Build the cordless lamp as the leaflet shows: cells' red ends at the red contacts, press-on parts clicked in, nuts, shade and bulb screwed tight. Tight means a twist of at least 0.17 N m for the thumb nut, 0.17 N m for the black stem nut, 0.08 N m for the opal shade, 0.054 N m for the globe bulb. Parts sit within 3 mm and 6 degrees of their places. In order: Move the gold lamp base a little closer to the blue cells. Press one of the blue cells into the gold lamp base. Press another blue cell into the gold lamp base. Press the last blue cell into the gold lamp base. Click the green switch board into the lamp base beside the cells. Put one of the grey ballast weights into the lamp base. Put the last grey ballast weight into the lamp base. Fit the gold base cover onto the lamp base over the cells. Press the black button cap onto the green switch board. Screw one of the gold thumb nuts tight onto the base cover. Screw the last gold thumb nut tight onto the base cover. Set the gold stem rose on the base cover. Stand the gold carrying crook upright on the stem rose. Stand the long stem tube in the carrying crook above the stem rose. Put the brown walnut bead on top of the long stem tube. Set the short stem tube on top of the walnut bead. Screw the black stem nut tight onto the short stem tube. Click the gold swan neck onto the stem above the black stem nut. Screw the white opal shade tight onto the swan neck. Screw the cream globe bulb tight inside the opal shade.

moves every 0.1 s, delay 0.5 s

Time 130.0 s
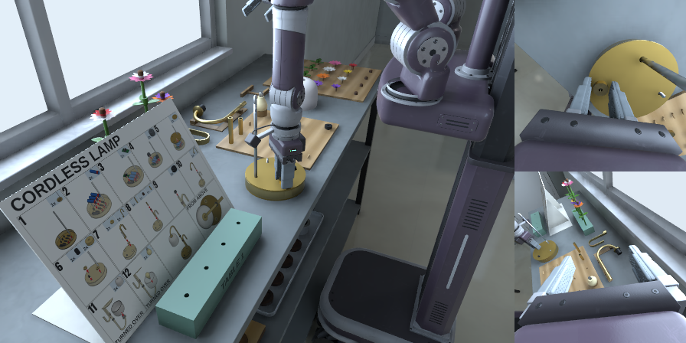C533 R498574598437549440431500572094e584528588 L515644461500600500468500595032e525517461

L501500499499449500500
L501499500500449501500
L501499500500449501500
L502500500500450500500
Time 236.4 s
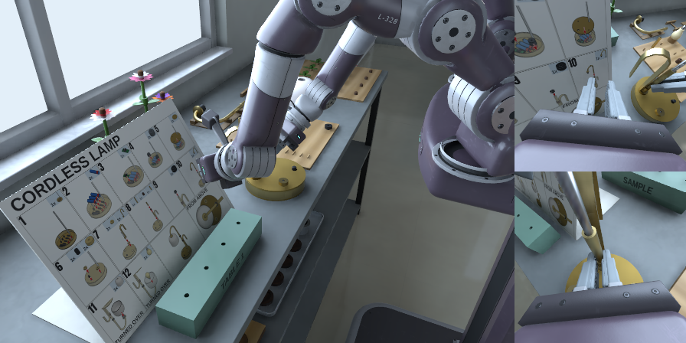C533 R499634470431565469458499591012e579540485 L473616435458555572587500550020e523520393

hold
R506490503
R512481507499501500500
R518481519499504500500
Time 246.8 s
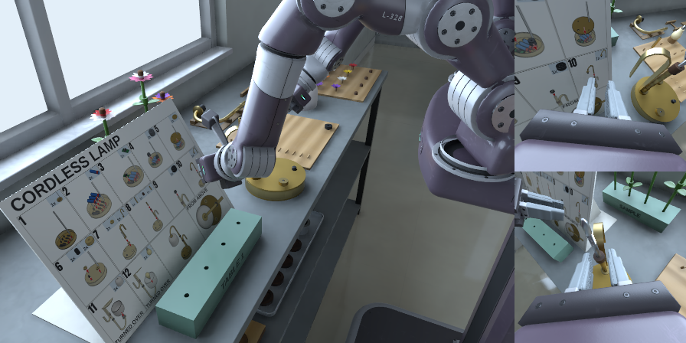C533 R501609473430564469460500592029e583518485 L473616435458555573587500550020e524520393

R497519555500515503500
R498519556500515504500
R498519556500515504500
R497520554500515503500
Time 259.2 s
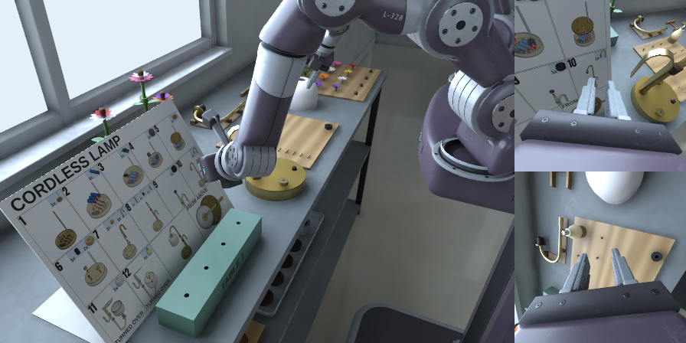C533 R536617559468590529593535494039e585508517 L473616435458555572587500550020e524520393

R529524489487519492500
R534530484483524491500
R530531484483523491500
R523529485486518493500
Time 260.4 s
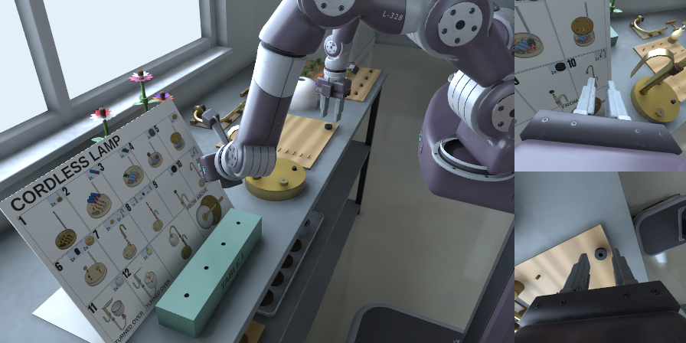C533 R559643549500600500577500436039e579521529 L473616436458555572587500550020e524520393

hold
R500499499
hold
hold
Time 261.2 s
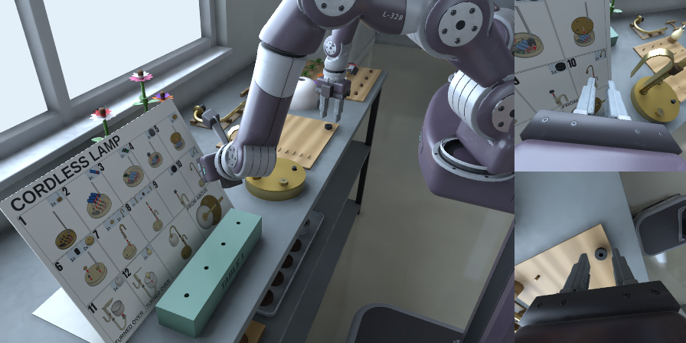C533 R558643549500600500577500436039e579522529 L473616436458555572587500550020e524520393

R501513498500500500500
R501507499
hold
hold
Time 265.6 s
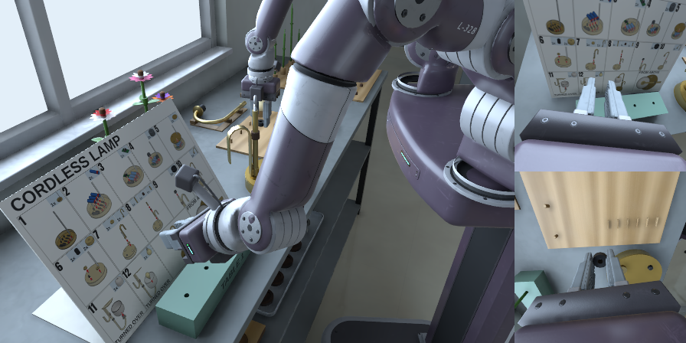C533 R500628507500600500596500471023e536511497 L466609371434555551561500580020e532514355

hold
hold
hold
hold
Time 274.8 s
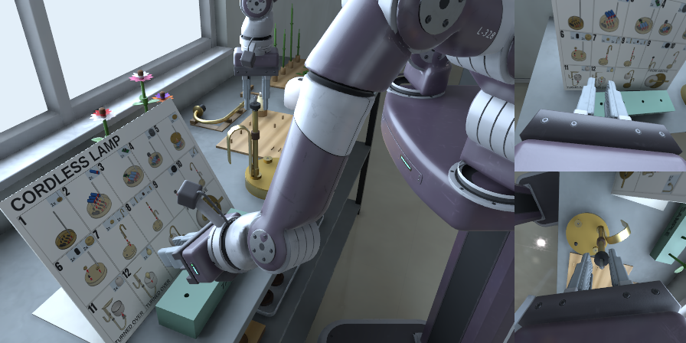C533 R499597470500600501400500490030e549491470 L467608364431555548557500582020e534514349

R501499500500449499500
R501499500500448500500
R501499501500448500500
R502499501500449500500
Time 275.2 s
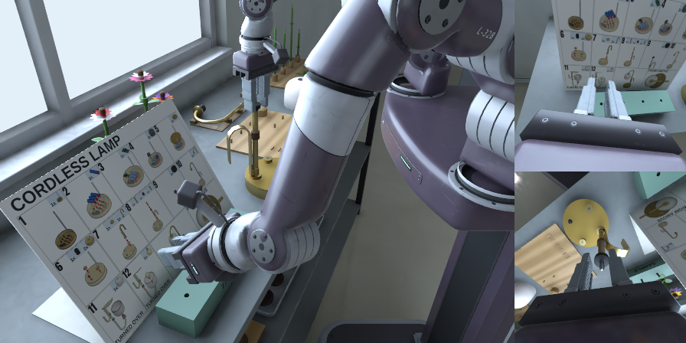C533 R499597470500600501445500417030e549491470 L467608364431555548557500582020e534514349

R501499500500449500500
R501499500500448499500
R501500501500448499500
R501500501499449500500
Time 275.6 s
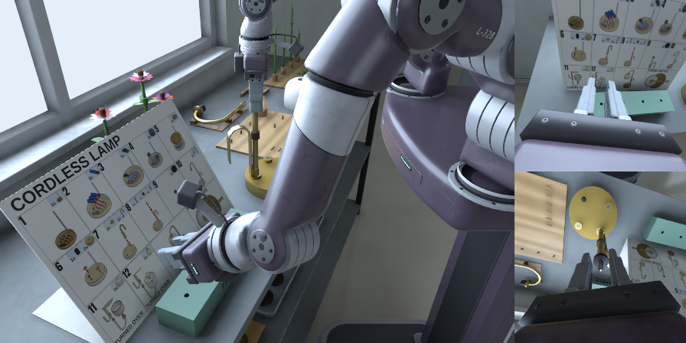C533 R499597470500600501520501402030e549491470 L466608364431555548557500582020e534514349

R501499501499449500500
R501499500500448500500
R501499500500448500500
R501499501500449500500
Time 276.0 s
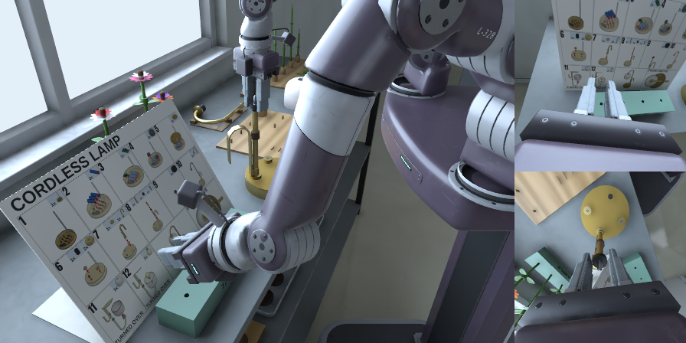C533 R499597470501600501583500445030e549491470 L466608364431555548557500582020e534514349

R501499501500449500500
R501499500500449500500
R501499500500453500486
R501500501500470500500
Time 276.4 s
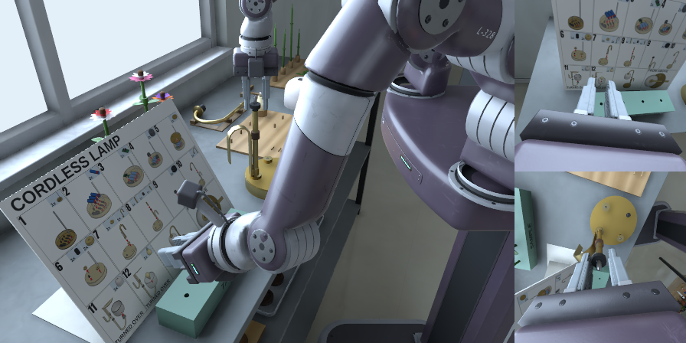C533 R499597470500600501598500520030e549491470 L467608364431555548557500582020e534514349

R501500501500493500500
R502500502500520500500
R502500502500541500500
R502500502500551500500
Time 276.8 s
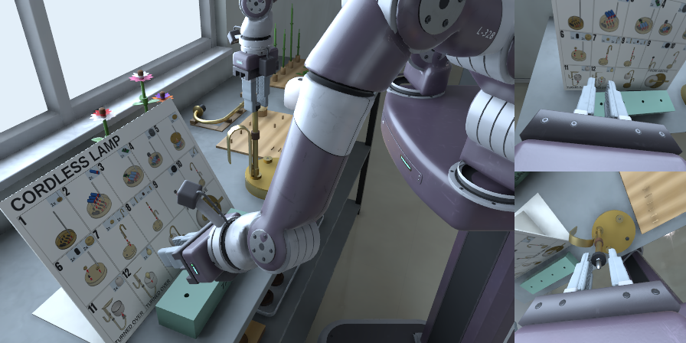C533 R499597470500600501558499582025e549491470 L467608364431555548557500582020e534514349

R503500502500553500500
R503500502500553500500
R503500502500552500500
R503500502500552500500
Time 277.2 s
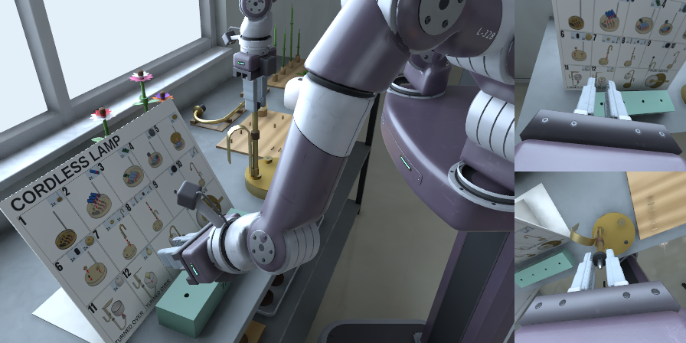C533 R499597469500600501574499567023e549492470 L466609364431555548557500582020e534514349

R503500502500553500500
R503500501500553500500
R503500501500553500500
R503500501500552499500
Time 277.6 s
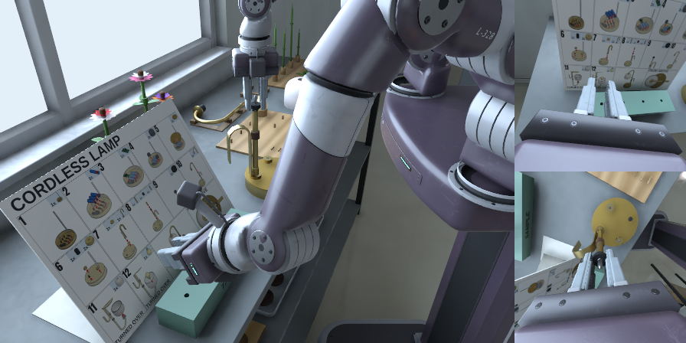C533 R499597469500600500600500505022e549492470 L466609364431555548557500582020e534514349

R504500501500553499500
R504500501501553500500
R504500501500553500500
R504500501500552500500
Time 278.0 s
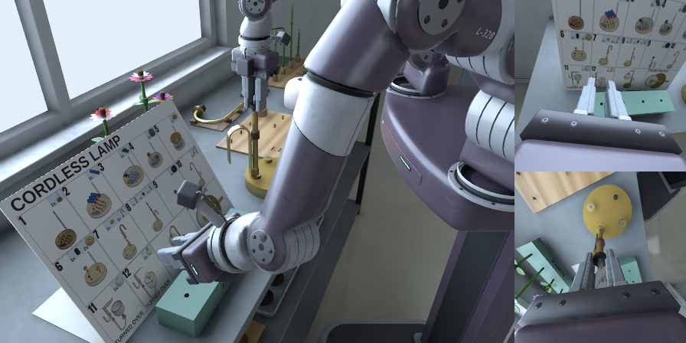C533 R498597470499600500574501433022e550492470 L466609364431555548557500582020e534514349

R503500501500553499500
R503500501500553499500e495498500 Le500501500
R503500501500552500500
R504500501500552500500
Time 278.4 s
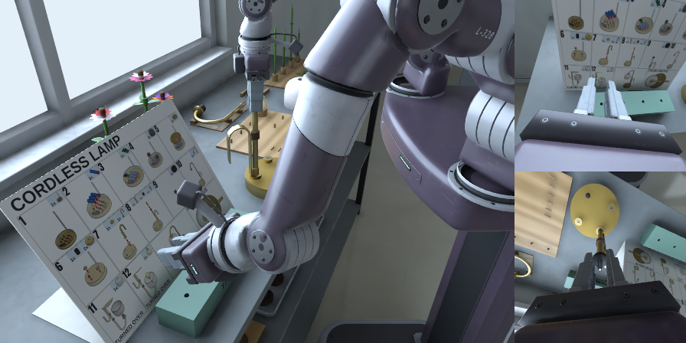C533 R498597470499600501505501400022e550492470 L466609364431555548557500582020e534514349

R504500501500553500500
R503500501500553500500
R503500501500553500500
R503500501500553500500
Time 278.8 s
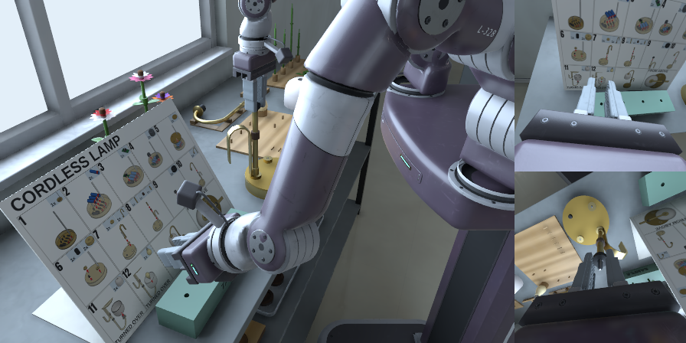C533 R498597470500600500426500432022e549491470 L466608364431555548557500582020e534514349

R503500501501553500500
R503500501501553500500
R503500501501553500500
R503500501501553500500
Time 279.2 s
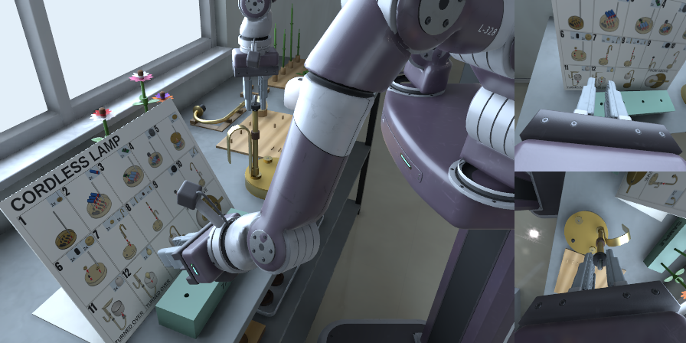C533 R499597470500600500400500505022e549491470 L466609364431555548557500582020e534514349

R503500501501549500500
R503500501501531500500
hold
hold
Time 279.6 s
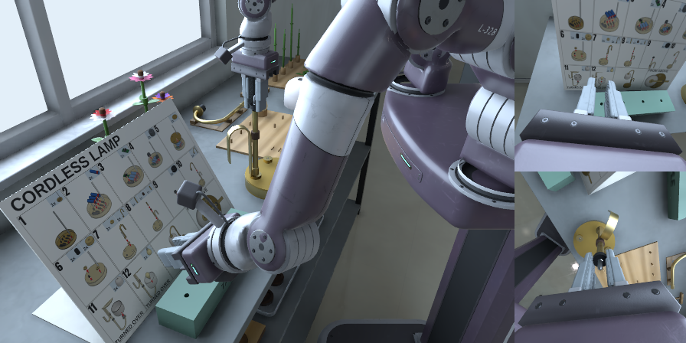C533 R499597470500600500426500567022e549491470 L466609364431555548557500582020e534514349

hold
R503500501500501500510
R503500501500497500508
R503500501501479500500
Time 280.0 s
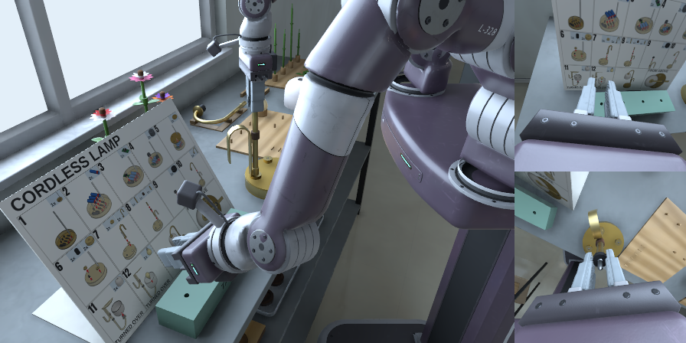C533 R499597470500600500473500596022e549491470 L466609364431555548557500582020e534514349

R501499500500459500500
R501499500500450499500
R501499501500449500500
R501499501500449500500
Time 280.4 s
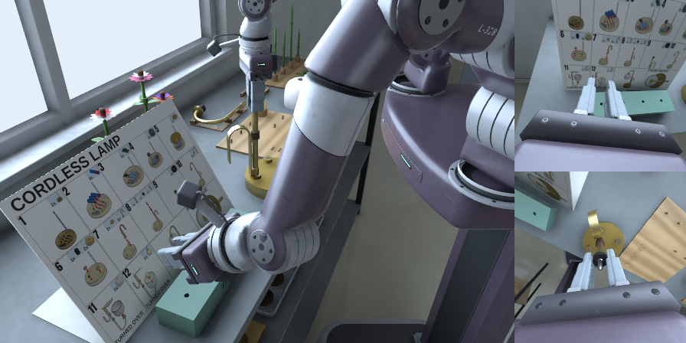C533 R499597470500600500471500596030e549491470 L467608364431555548557500582020e534514349

R501499501500449500500
R501499500499448499500
R501500500499449499500
R501500500500449500500
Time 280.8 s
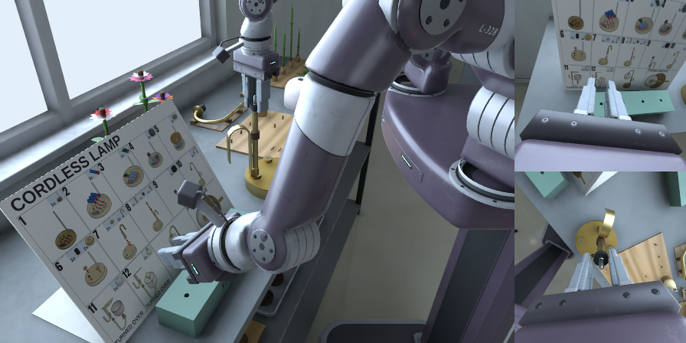C533 R499597470500600501422500563030e549491470 L466608364431555548557500582020e534515349

R501499501500448500500
R501499501500448500500
R501499501500449500500
R501499500500449499500
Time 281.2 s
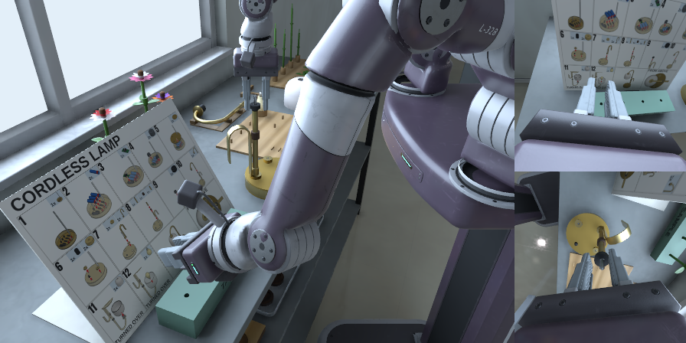C533 R499597470501600500401501490030e549491470 L467608364431555548557500582020e534514349

R501499500500448499500
R501500500499449500500
R501500501499449500500
R502499501500448500500
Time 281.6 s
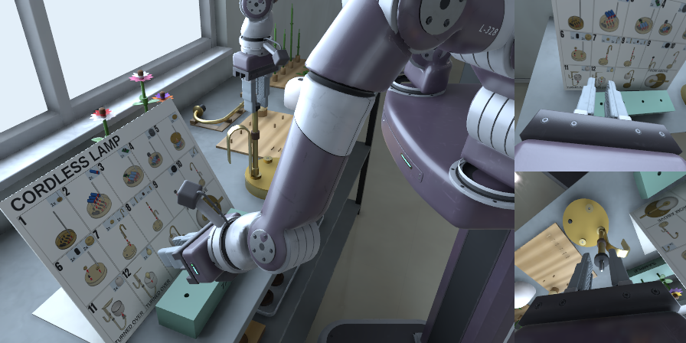C533 R499597470500600501437500423030e549491470 L467608364431555548557500582020e534514349

R502499501500448500500
R501500500500449499500
R501500500500449499500
R501499501500449500500
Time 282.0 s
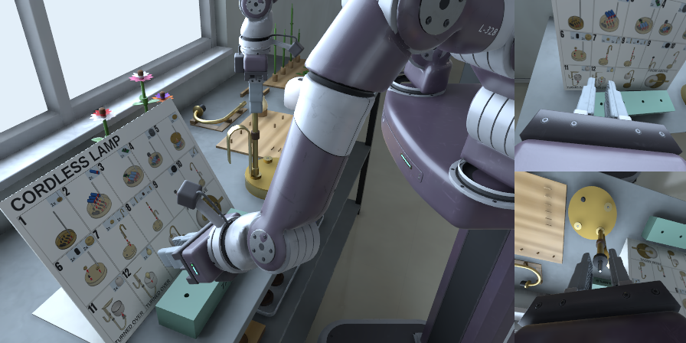C533 R499597470500600500519500402030e549491470 L466608364431555548557500582020e534515349

R501499501500449500500
R501499500500449500500
R501499500500448500500
R501499501499448500500
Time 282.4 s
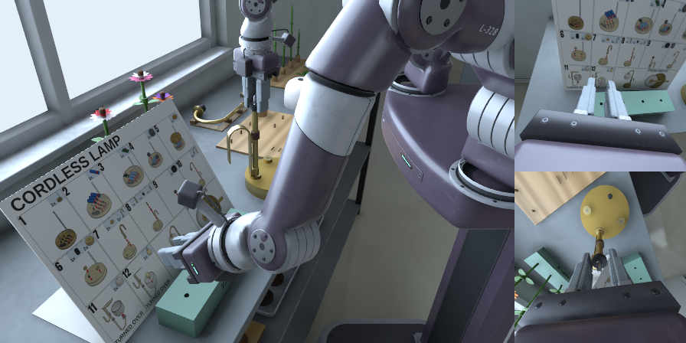C533 R499597470501600500583500444030e549492470 L467608364431555548557500582020e534514349

R501499501499449500500
R501499501500449500500
R501499500500452500486
R501499500500470500500
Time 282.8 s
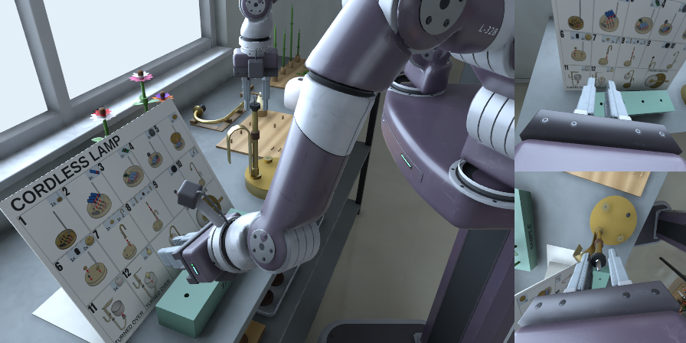C533 R499597470500600501598499519030e549492470 L467608364431555548557500582020e534514349

R502500501500493500500
R502500501500520500500
R502500501500542500500
R502500502500551501504
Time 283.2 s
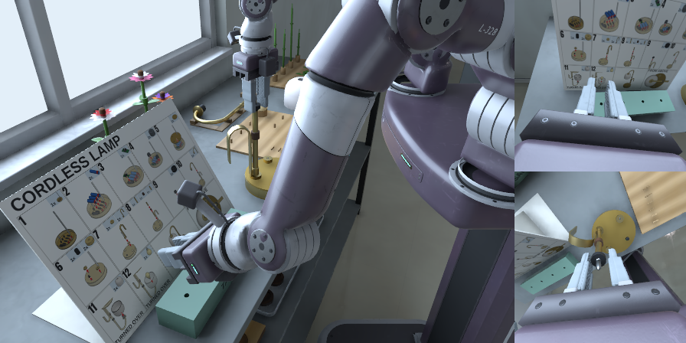C533 R499597470500600501564499577030e549492470 L466608364431555548557500582020e534515349

R502500502500552501500
R503500502500552500500
R503500502500553500500
R503500502500553500500
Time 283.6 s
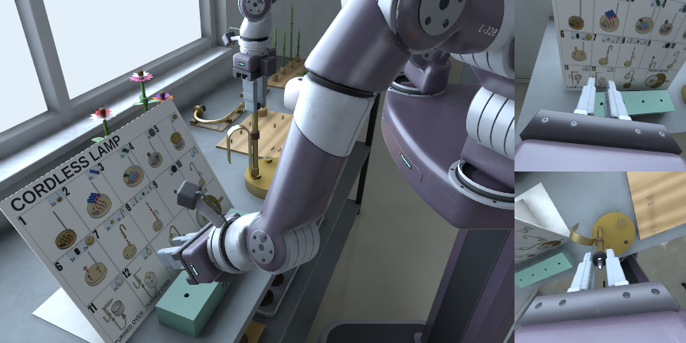C533 R499597469500600501567499574023e549492470 L466609364431555548557500582020e534514349

R503500502500553500500
R503500501501553500500
R503500501501553500500
R504500501500553500500
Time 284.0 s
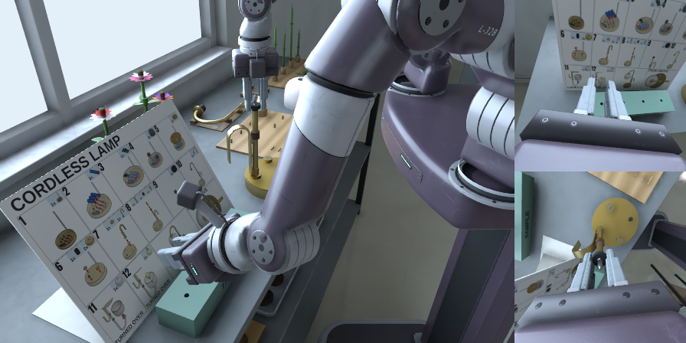C533 R499597469500600500600500496023e549492470 L466609364431555548557500582020e534514349

R504500501500553500500
R504500501500553500500
R504501501500553500500
R504501501500553500500
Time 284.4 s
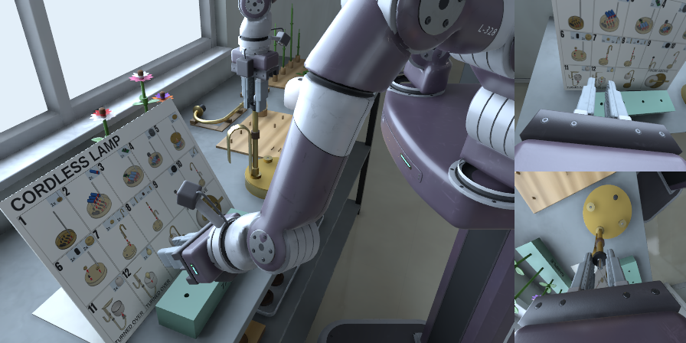C533 R498597470500600500567500426023e549492470 L466609364431555548557500582020e534514349

R504501500500553499500
R504501500500553499500
R504500500500552499500
R504500500500552499500
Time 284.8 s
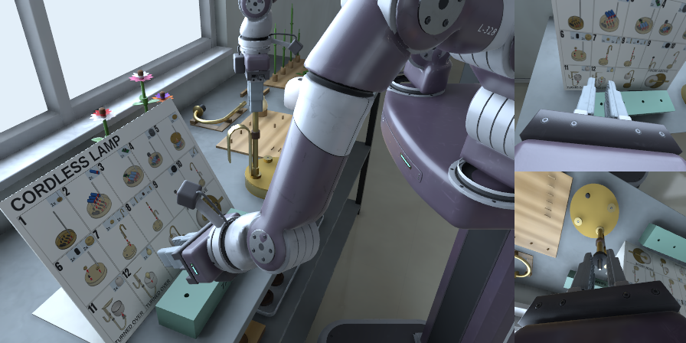C533 R498597470499600500495500400023e550492470 L466609364431555548557500582020e534514349

R504500500500553499500
R504500500500553500500
R504500500501553500500
R503500500500553499500
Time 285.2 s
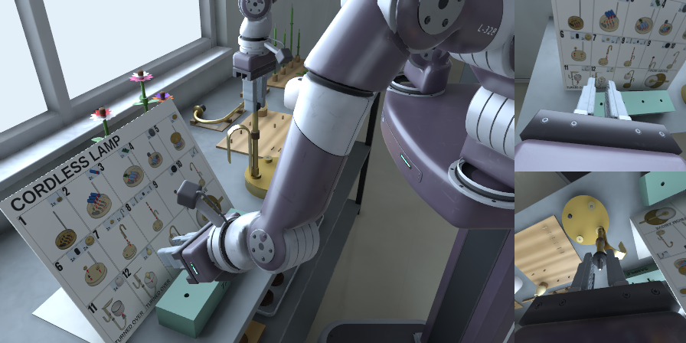C533 R498597470499600500426500432023e549492470 L466609364431555548557500582020e534514349

R503500500500553500500
R503500500500553500500
R503500500500553500500e496498500 Le500501500
R503500500501553500500
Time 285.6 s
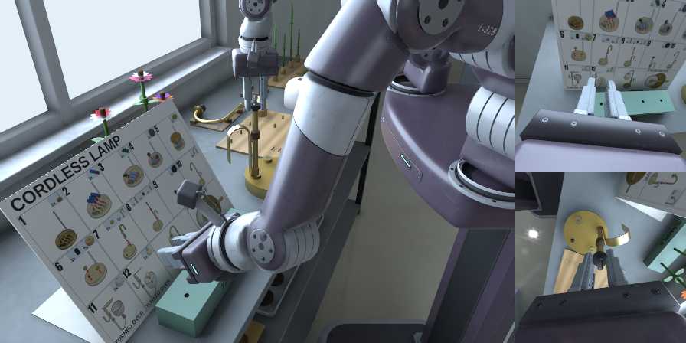C533 R499597470500600501400499504023e550492470 L466608364431555548557500582020e534514349

R503500500501549500500
R503500501500531500500
R502500501500512500500
hold
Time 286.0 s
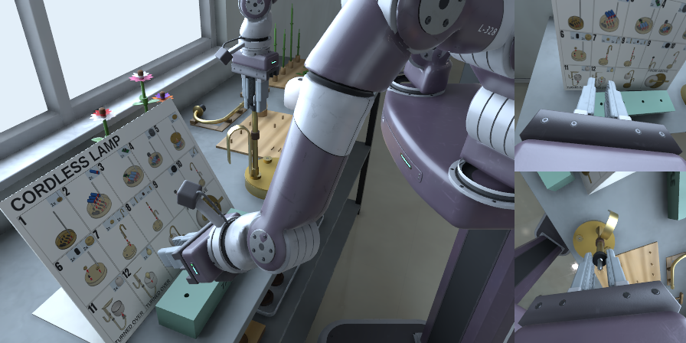C533 R499597470500600500433500574023e549492470 L466608364431555548557500582020e534514349

hold
R502500501500501500510
R502500501500497500506
R502499501500479500500
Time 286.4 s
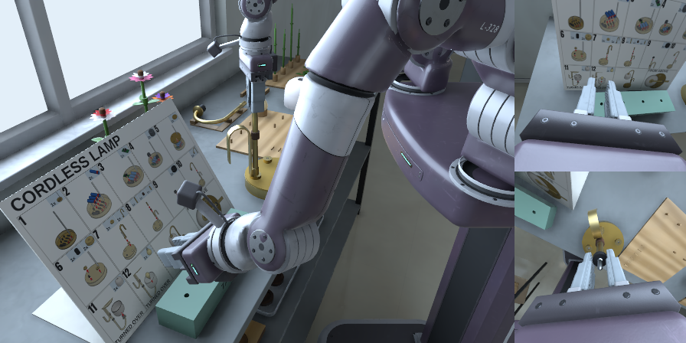C533 R499597470500600500473500596023e549491470 L466609364431555548557500582020e534515349

R501499500500459500500
R501499500500450500500
R501499501500449500500
R501499501500449500500
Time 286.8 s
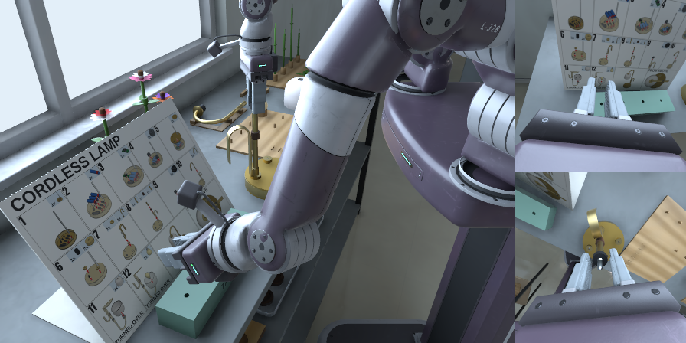C533 R499598470500600500471500596029e549491470 L467608364431555548557500582020e534515349

R501500500500448500500
R501500500500448499500
R501499501500449499500
R501499501499449500500
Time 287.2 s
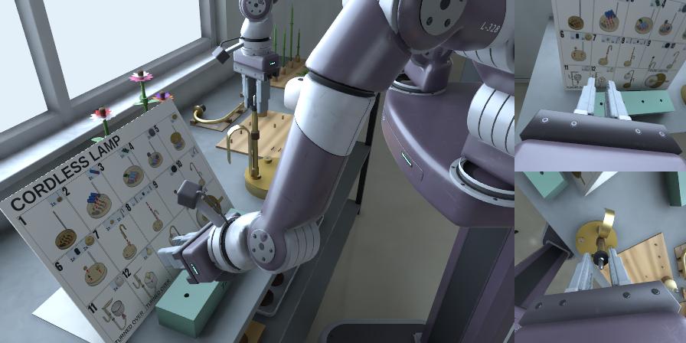C533 R499598470500600501417500556029e549491470 L466608364431555548557500582020e534515349

R502499500499448500500
R502499500500448499500
R501499500500449499500
R501499501500449500500
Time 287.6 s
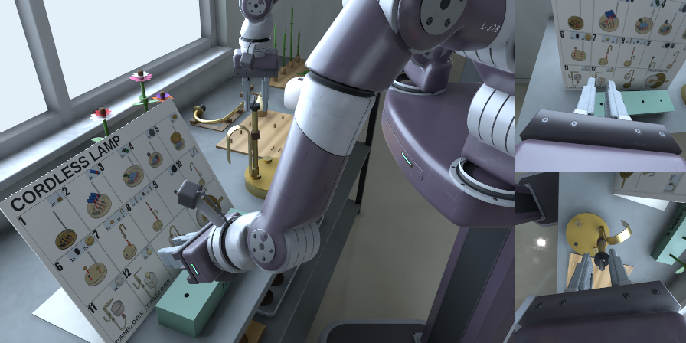C533 R499598470500600501400500490029e549492470 L466608364431555548557500582020e534515349

R501500501500449500500
R501500500500448500500
R501499500500449500500
R501499501500449499500
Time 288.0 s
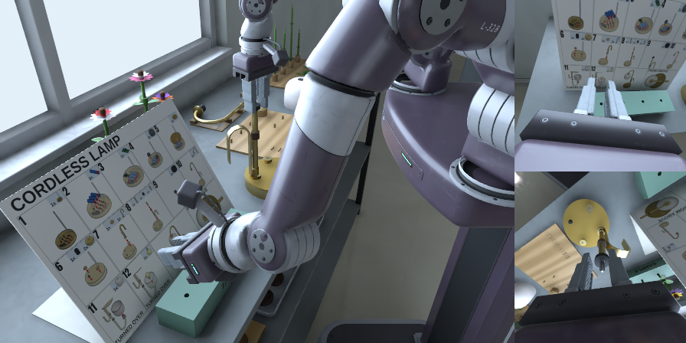C533 R499597470500600501445501417029e549492470 L467608364431555548557500582020e534515349

R501499501500448499500
R501499501499448500500
R501499500499449500500
R501499500500449500500
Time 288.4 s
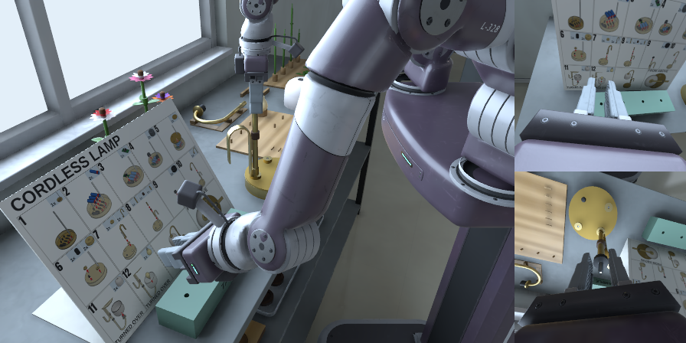C533 R499598470500600501510501400029e549492470 L466608364431555548557500582020e534515349

R501500501500449500500
R501500501500448500500
R501499500500449500500
R501499500500449500500
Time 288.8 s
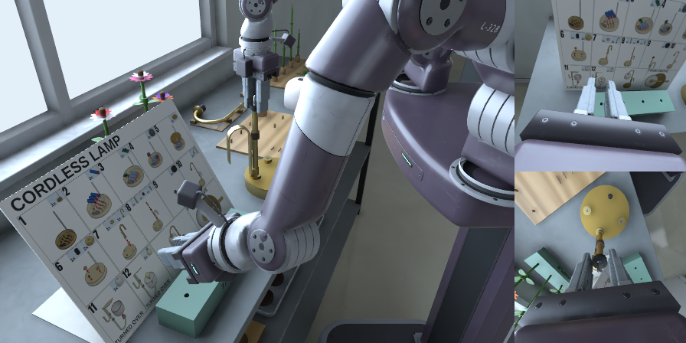C533 R499598470500600500583500444029e549492470 L466608364431555548557500582020e534515349

R501499500500449500500
R501499501500448500500
R501499501500452500487
R501499500500471500500
